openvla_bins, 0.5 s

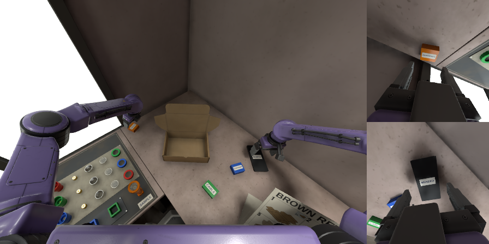R 411 160 715, 0 62 78, 100 1 -1, 93. L -318 -4 834, -37 40 83, -47 69 -55, 71. Base. Head 0 52. Camera 734, 0 -62 -79

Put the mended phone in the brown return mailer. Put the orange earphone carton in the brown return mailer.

128 148 154 128 128 128 253 128 148 154 128 129 129 191 128 128 128 128 128
